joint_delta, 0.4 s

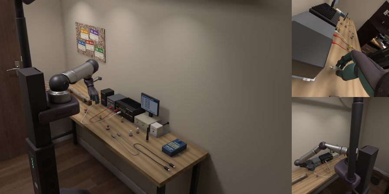R joints -25 87 48 52 112 -98 -6, 500 308 53, 8 -5 -100, -22 -98 3, 7, tips 14 34 125, 24 56 126, 6 57 125, -10 42 56, -22 42 51. Torso joints 843. Base. Camera -537 -1418 969, 62 67 -40, 74 -67 4

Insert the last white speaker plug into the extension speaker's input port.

R486531495409494489433493t503528489i497487494m499489494r500500500l500500500 B500500500
